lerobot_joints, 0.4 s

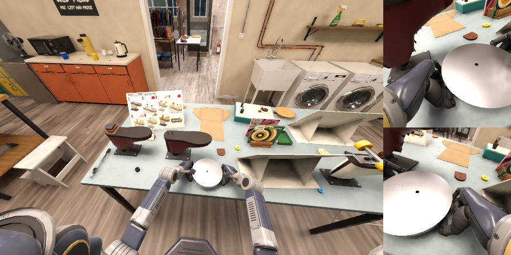R joints -6 0 10 84 28 -49 -5, 481 -135 -1, 2 43 -90, 100 -5 0, 29, tips 16 17 107, 16 77 107, 6 43 74, -10 40 66, -21 39 59. L joints 12 6 -30 79 17 -43 16, 489 29 0, -2 -42 -91, -100 4 0, 29, tips 16 -17 107, 16 -78 108, 7 -44 75, -10 -41 66, -21 -39 59. Torso joints 691. Base. Camera 115 7 737, 72 6 -69, 8 -100 0
{"right_j1.pos": -5.7, "right_j2.pos": 0.4, "right_j3.pos": 10.1, "right_j4.pos": 84.0, "right_j5.pos": 28.3, "right_j6.pos": -48.8, "right_j7.pos": -5.1, "right_grip.pos": 30, "right_thumb_x.pos": 16.1, "right_thumb_y.pos": 16.6, "right_thumb_z.pos": 106.9, "right_index_x.pos": 16.2, "right_index_y.pos": 77.4, "right_index_z.pos": 107.3, "right_middle_x.pos": 6.3, "right_middle_y.pos": 43.2, "right_middle_z.pos": 74.3, "right_ring_x.pos": -10.3, "right_ring_y.pos": 40.1, "right_ring_z.pos": 65.7, "right_little_x.pos": -21.5, "right_little_y.pos": 39.4, "right_little_z.pos": 59.4, "left_j1.pos": 12.3, "left_j2.pos": 5.7, "left_j3.pos": -29.8, "left_j4.pos": 79.5, "left_j5.pos": 17.5, "left_j6.pos": -42.6, "left_j7.pos": 16.0, "left_grip.pos": 30, "left_thumb_x.pos": 16.2, "left_thumb_y.pos": -16.7, "left_thumb_z.pos": 107.4, "left_index_x.pos": 16.1, "left_index_y.pos": -77.7, "left_index_z.pos": 107.8, "left_middle_x.pos": 6.6, "left_middle_y.pos": -43.5, "left_middle_z.pos": 74.5, "left_ring_x.pos": -9.7, "left_ring_y.pos": -40.7, "left_ring_z.pos": 65.6, "left_little_x.pos": -21.1, "left_little_y.pos": -39.4, "left_little_z.pos": 59.5, "t1.pos": 690.7, "forward.pos": 0.0, "left.pos": 0.0, "turn_left.pos": 0.0}

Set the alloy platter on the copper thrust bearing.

{"right_j1.pos": -5.9, "right_j2.pos": 0.6, "right_j3.pos": 9.8, "right_j4.pos": 83.9, "right_j5.pos": 28.0, "right_j6.pos": -48.8, "right_j7.pos": -4.7, "right_grip.pos": 30, "right_thumb_x.pos": 15.7, "right_thumb_y.pos": 16.7, "right_thumb_z.pos": 106.9, "right_index_x.pos": 15.7, "right_index_y.pos": 77.2, "right_index_z.pos": 107.0, "right_middle_x.pos": 6.3, "right_middle_y.pos": 43.3, "right_middle_z.pos": 73.6, "right_ring_x.pos": -10.4, "right_ring_y.pos": 40.3, "right_ring_z.pos": 65.8, "right_little_x.pos": -21.4, "right_little_y.pos": 39.3, "right_little_z.pos": 58.7, "left_j1.pos": 12.0, "left_j2.pos": 5.9, "left_j3.pos": -29.9, "left_j4.pos": 79.4, "left_j5.pos": 17.1, "left_j6.pos": -42.5, "left_j7.pos": 16.7, "left_grip.pos": 30, "left_thumb_x.pos": 15.4, "left_thumb_y.pos": -16.9, "left_thumb_z.pos": 107.5, "left_index_x.pos": 16.0, "left_index_y.pos": -77.8, "left_index_z.pos": 107.8, "left_middle_x.pos": 6.6, "left_middle_y.pos": -43.5, "left_middle_z.pos": 74.6, "left_ring_x.pos": -9.7, "left_ring_y.pos": -41.0, "left_ring_z.pos": 65.3, "left_little_x.pos": -21.7, "left_little_y.pos": -39.3, "left_little_z.pos": 58.9, "t1.pos": 690.6, "forward.pos": 0.0, "left.pos": -0.1, "turn_left.pos": 0.0}
